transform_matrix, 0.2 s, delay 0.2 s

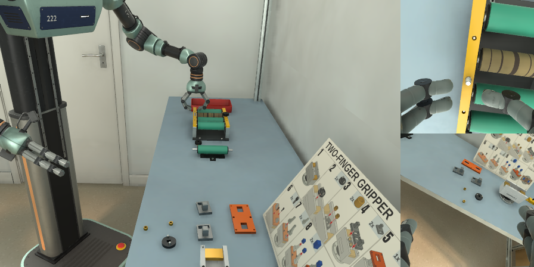R 387 -327 1003, 71 42 -56, 68 -60 41, 126, tips 0 -75 146, 12 74 147, -12 74 147. L 357 471 900, -2 -1 -100, 85 52 -3, 32, tips 0 25 130, 12 -24 131, -12 -24 131. Base. Camera 989 -798 1406, -39 83 -41, 90 44 3
right matrix: 0.163 0.683 0.712 0.387 0.675 -0.603 0.425 -0.327 0.719 0.412 -0.559 1.003; gripper: 0.126; thumb: 0.000 -0.075 0.146; index: 0.012 0.074 0.147; middle: -0.012 0.074 0.147
left matrix: -0.519 0.854 -0.021 0.357 0.855 0.519 -0.014 0.471 -0.001 -0.025 -1.000 0.900; gripper: 0.032; thumb: 0.000 0.025 0.130; index: 0.012 -0.024 0.131; middle: -0.012 -0.024 0.131
base: 0.000 0.000 0.000

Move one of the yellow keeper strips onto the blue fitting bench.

right matrix: 0.164 0.683 0.712 0.387 0.675 -0.604 0.425 -0.327 0.720 0.411 -0.560 1.003
left matrix: -0.453 0.891 -0.023 0.355 0.892 0.452 -0.012 0.474 0.000 -0.026 -1.000 0.862; thumb: 0.000 0.025 0.129; middle: -0.012 -0.025 0.131
